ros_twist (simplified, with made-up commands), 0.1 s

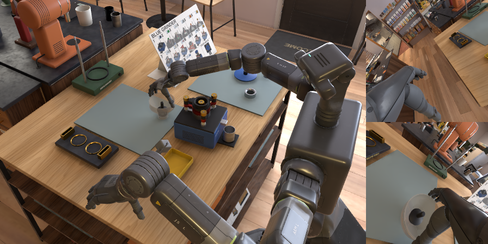R 698 -226 110, 0 0 -100, 97 -24 0, 96, tips 16 -23 118, 21 110 121, 4 111 123, -13 106 122, -28 103 103. L 399 487 408, 0 0 -100, -100 0 0, 96, tips 15 12 123, 21 -106 124, 4 -106 125, -13 -107 122, -28 -104 102. Base. Camera 27 858 1142, 34 -65 -68, -90 -44 -2

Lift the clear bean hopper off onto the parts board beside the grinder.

right_twist: {linear: {x: -0.003, y: 0.004, z: 0.092}, angular: {x: 0.00, y: 0.00, z: 0.00}}
right_gripper: {position: 0.096}
right_thumb: {thumb_x: 0.000, thumb_y: -0.029, thumb_z: -0.022}
right_index: {index_x: 0.000, index_y: 0.060, index_z: -0.034}
right_middle: {middle_x: 0.000, middle_y: 0.046, middle_z: -0.030}
right_ring: {ring_x: 0.000, ring_y: 0.062, ring_z: -0.040}
right_little: {little_x: 0.003, little_y: 0.032, little_z: -0.024}
left_twist: {linear: {x: -0.003, y: 0.002, z: 0.000}, angular: {x: 0.00, y: 0.00, z: 0.00}}
left_gripper: {position: 0.096}
left_thumb: {thumb_x: 0.000, thumb_y: 0.000, thumb_z: 0.000}
left_index: {index_x: 0.000, index_y: 0.000, index_z: 0.000}
left_middle: {middle_x: 0.000, middle_y: 0.000, middle_z: 0.000}
left_ring: {ring_x: 0.000, ring_y: 0.000, ring_z: 0.000}
left_little: {little_x: 0.000, little_y: 0.000, little_z: 0.000}
cmd_vel: {linear: {x: 0.000, y: 0.000}, angular: {z: 0.00}}
